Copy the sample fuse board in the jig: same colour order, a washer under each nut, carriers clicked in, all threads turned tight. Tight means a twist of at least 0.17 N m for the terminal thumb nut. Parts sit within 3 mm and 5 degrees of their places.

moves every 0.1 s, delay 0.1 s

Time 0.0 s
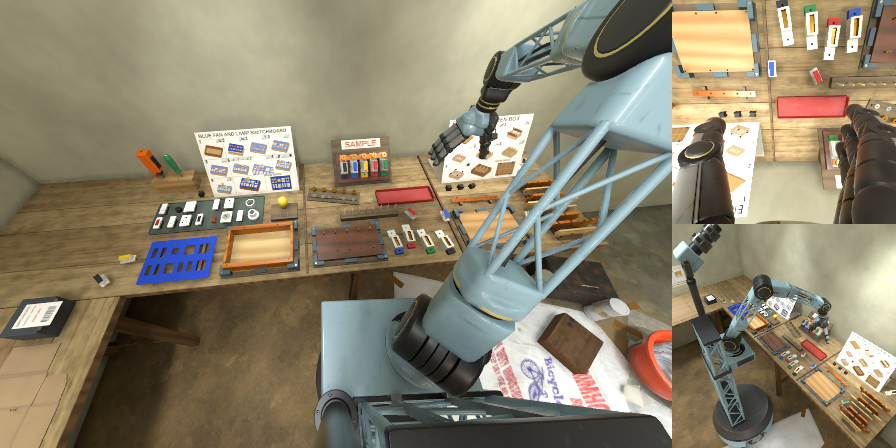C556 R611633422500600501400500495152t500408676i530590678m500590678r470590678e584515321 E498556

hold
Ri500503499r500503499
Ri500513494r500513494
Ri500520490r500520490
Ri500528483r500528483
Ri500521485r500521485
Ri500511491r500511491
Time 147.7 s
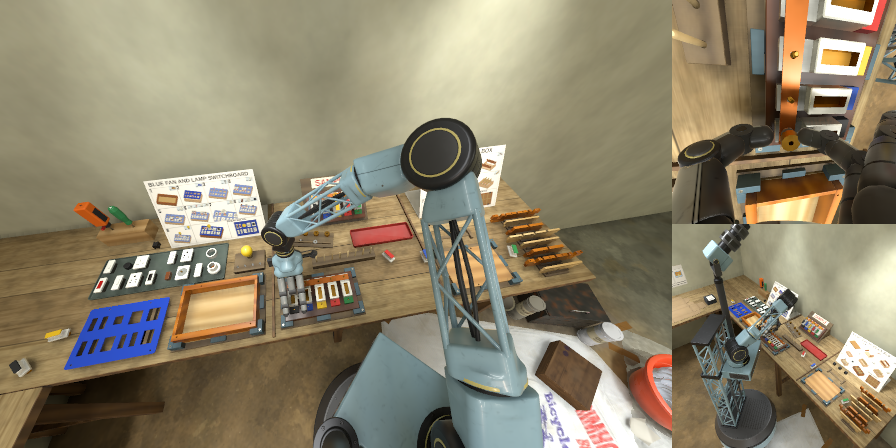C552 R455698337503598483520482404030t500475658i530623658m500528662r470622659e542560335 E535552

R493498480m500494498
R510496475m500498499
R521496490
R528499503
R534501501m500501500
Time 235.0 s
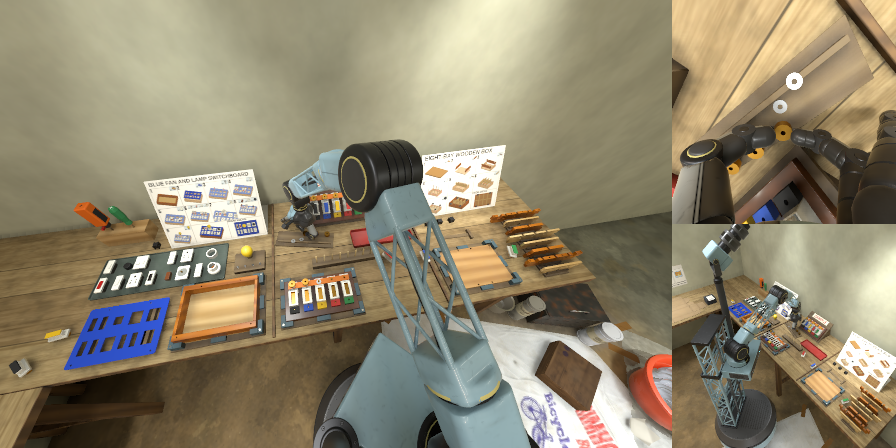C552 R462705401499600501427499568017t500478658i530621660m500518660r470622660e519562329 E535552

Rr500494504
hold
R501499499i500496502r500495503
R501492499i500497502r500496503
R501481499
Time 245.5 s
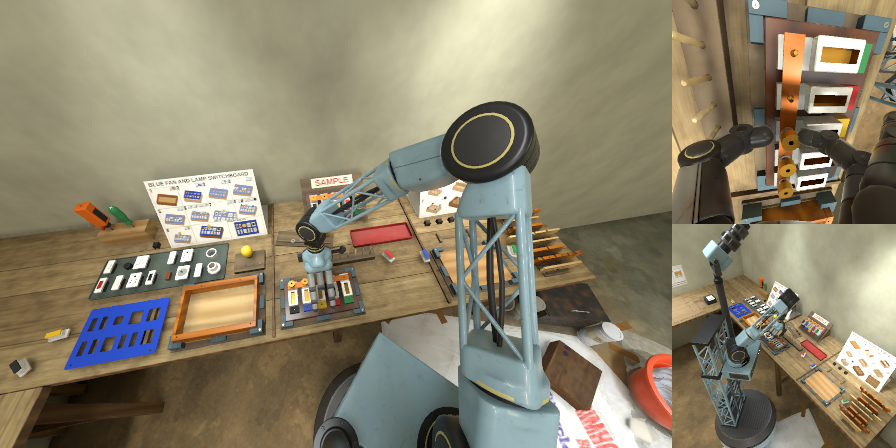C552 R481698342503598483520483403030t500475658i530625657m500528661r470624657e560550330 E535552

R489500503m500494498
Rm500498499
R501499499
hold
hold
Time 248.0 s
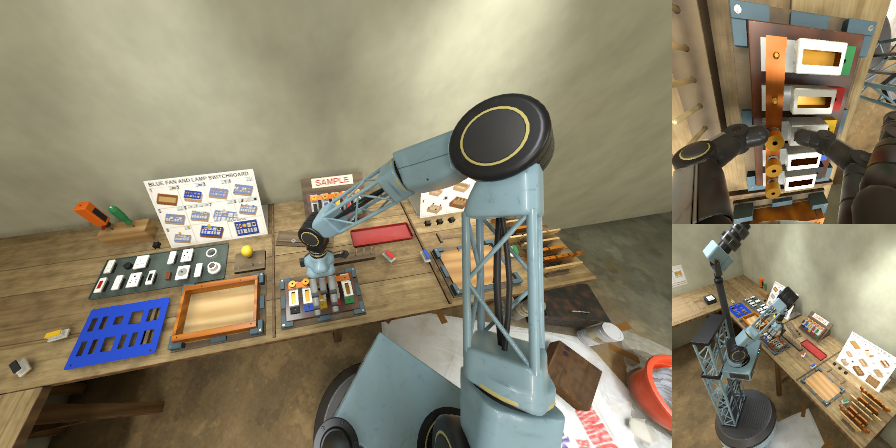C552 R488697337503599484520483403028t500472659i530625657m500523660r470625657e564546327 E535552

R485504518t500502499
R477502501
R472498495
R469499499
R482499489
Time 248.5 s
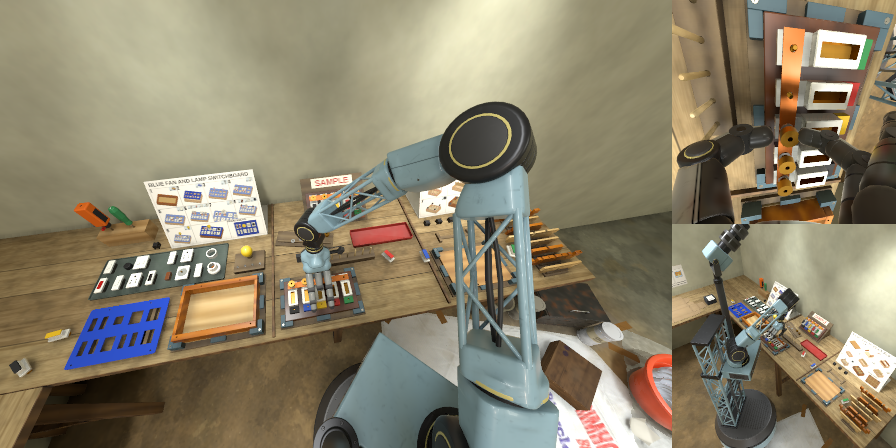C552 R480698342503599483520483403030t500475657i530625657m500528662r470625657e559550330 E535552

R501497475m500496499
R517495481m500499500
R525498498
R530501503m500501500
R534501499
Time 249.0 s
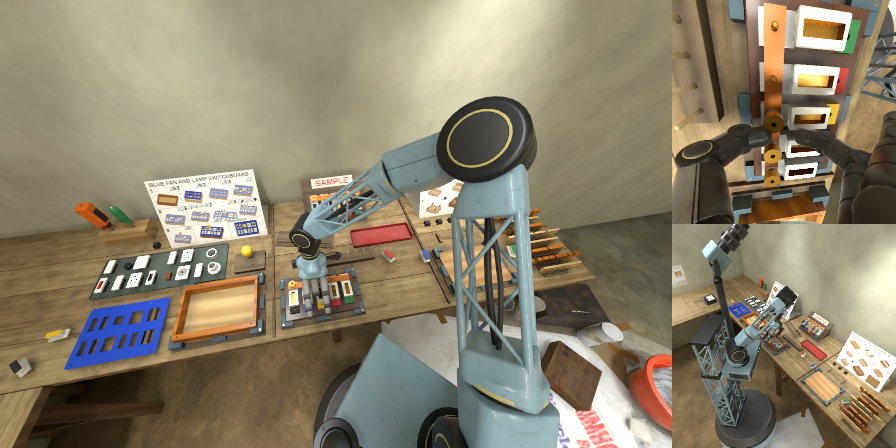C552 R480697337503599484520484403028t500472658i530625657m500523660r470625657e559547327 E535552

R522502508t500505499
R502504523t500506499
R485504518t500502500
R476501501
R472498495
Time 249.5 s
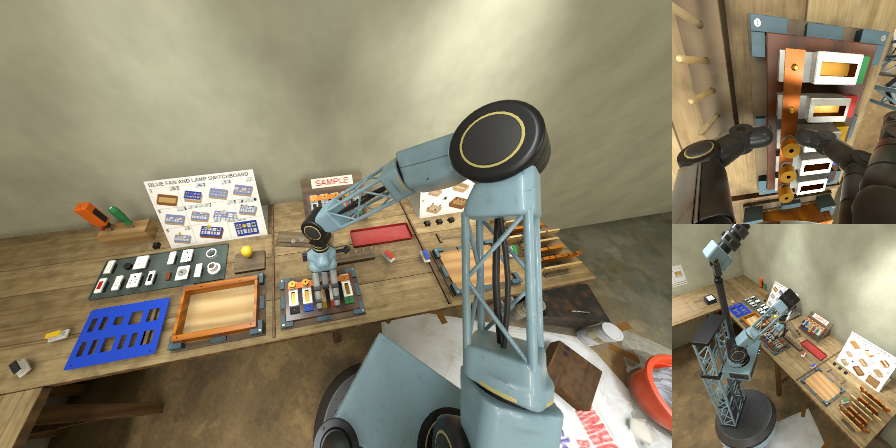C552 R486698343503598483519483403026t500475658i530625657m500524660r470625657e563549328 E535552

R469499499m500496499
R483499489m500494498
R501497475
R517496481m500499500
R525498498
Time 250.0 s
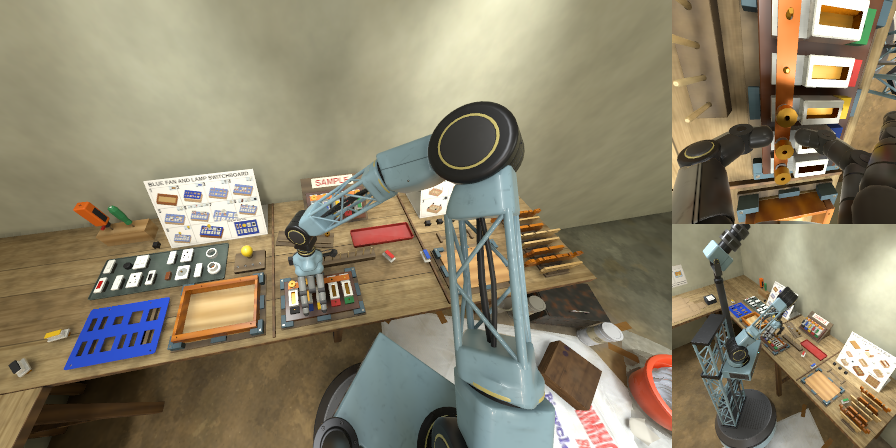C552 R476698337503599483519483403025t500475658i530625657m500523660r470625657e556549328 E535552

R530501503
R534501499
R522502508
R502504523t500506498
R485504518t500502499
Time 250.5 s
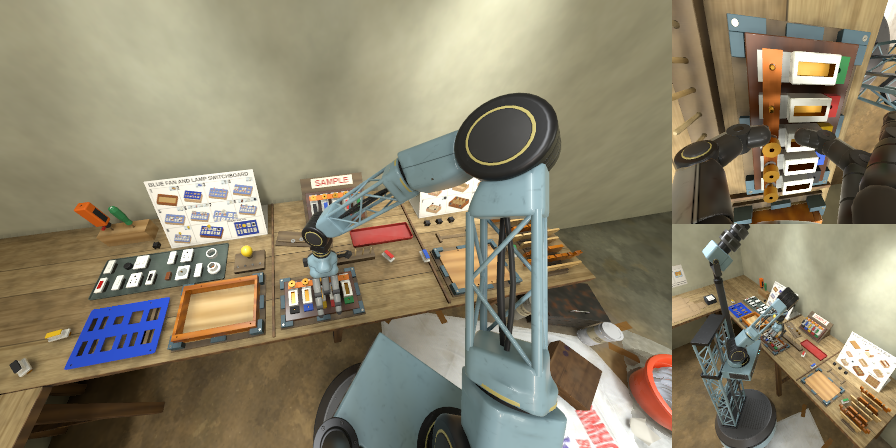C552 R488697341503599484520483403026t500473658i530625657m500523660r470625657e564548329 E535552

R476502501
R472499495
R469499501
R480500505m500495497
R493500502m500496498
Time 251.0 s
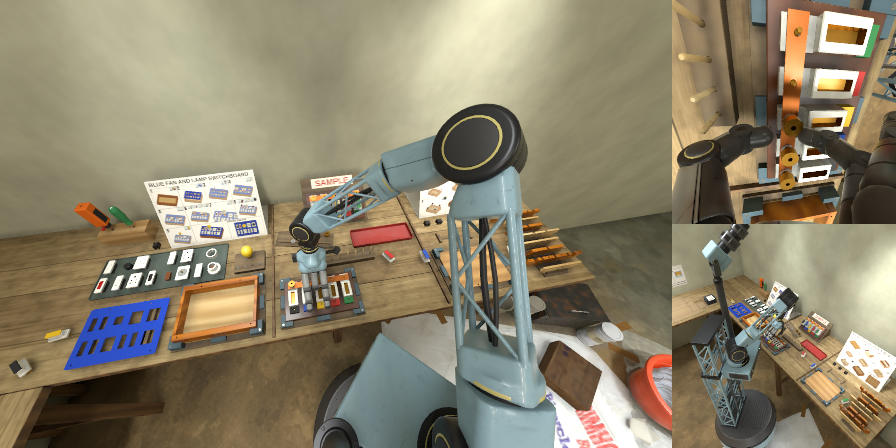C552 R476698343503599483519483403027t500475658i530625657m500525661r470625657e556552330 E535552

Rm500499499
hold
R502500497m500501500
R505497484
R508495472
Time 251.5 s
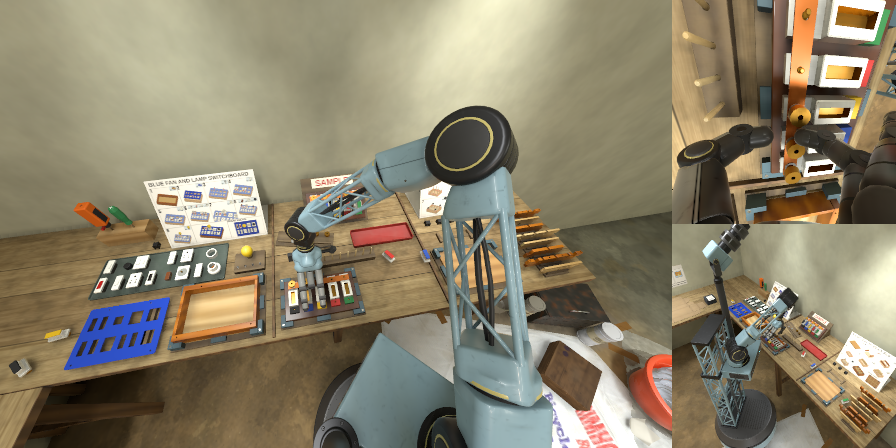C552 R475698342503599483519483403025t500475658i530625657m500523660r470625657e556550329 E535552

R516497482
R525499499
R531501503
R540502502
R534505510
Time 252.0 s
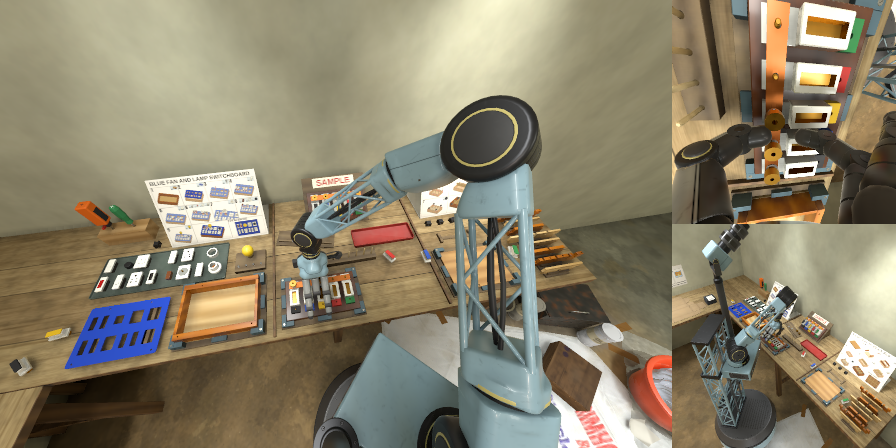C552 R485697337503599484521484404032t500468659i530625657m500524660r470625657e565545325 E535552

R509504522t500507498
R484503517t500503499
R472504502t500501500
R471500496
R469499499m500496500
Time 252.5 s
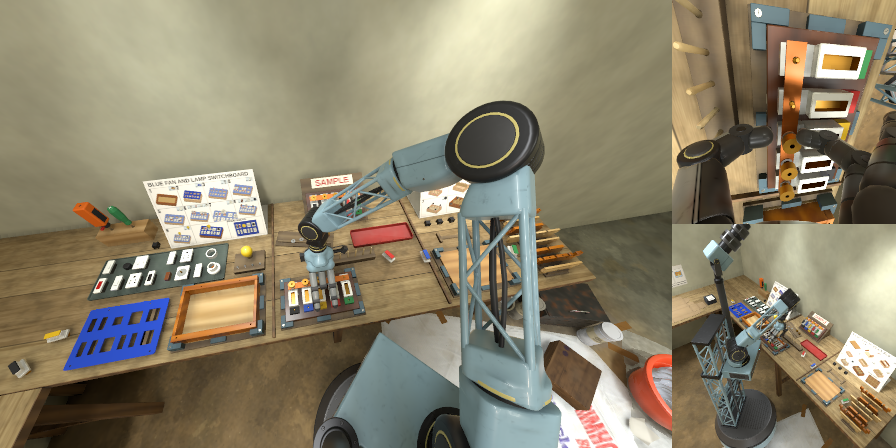C552 R484698342503598483519482404029t500475657i530625657m500527660r470625657e562549328 E535552

R483501495499500499500m500494499
R503501486498500500500
R517499489497500500500m500499500
R520500499497499500500
R513502504497495500500
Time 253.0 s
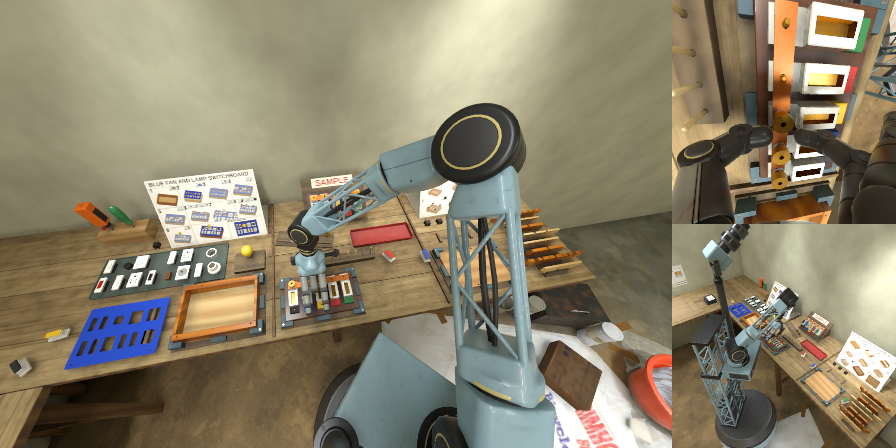C552 R478698339504598481520480404025t500475658i530625657m500523660r470625657e558551331 E535552

R506501501498490500500
R501499499500487500500
R500500500500487499500
R500500500500487500500
R501500499500488500500
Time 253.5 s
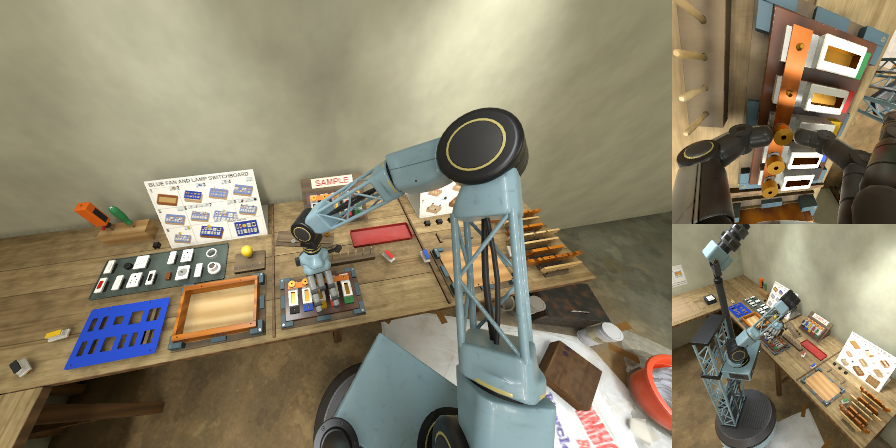C552 R482698340508597479536478409025t500474658i530625657m500523660r470625657e560553332 E535552

R502500499501492500500
hold
R500500500500500500500
Rm500498500
Rm500495500
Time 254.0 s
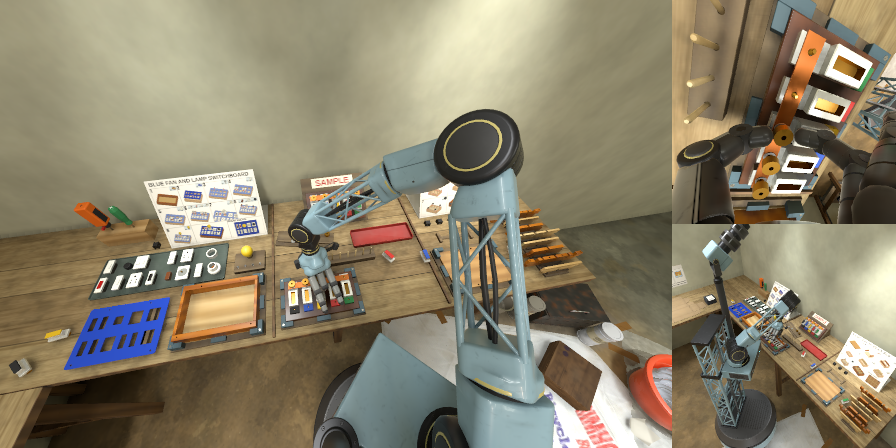C552 R482699340510598480546478414025t500474658i530625657m500523660r470625657e560554332 E535552

hold
Rt500503499i500499501m500495498r500499501
Rt500509496i500495505m500487492r500496504
R501500500t500515492i500493506m500478486r500493506
R501500500500501500500t500515492i500492506m500476485r500492506
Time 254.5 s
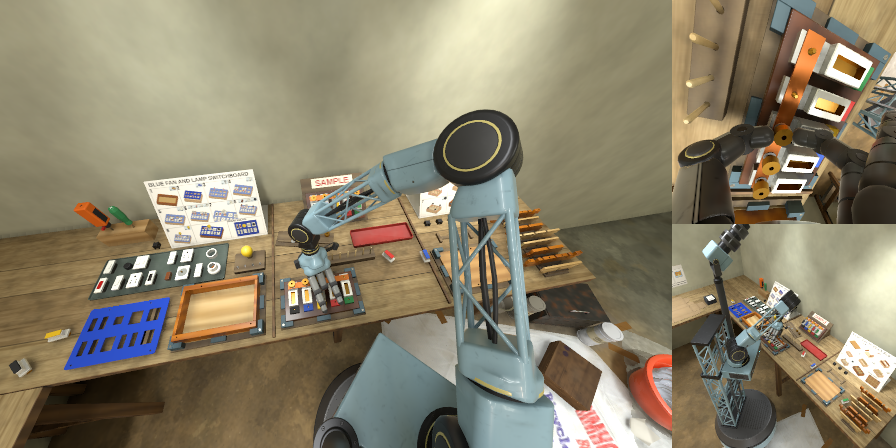C552 R482699340510598480546478414020t500477657i530622659m500520660r470623659e560554332 E535552

R501499500500508500500t500515493i500491507m500475486r500492506
R501499499500515500500i500494504r500492506
R501499499500518500500i500497502r500492505
R501499500500518500500r500492505
R501499500499518500500i500502499r500492505
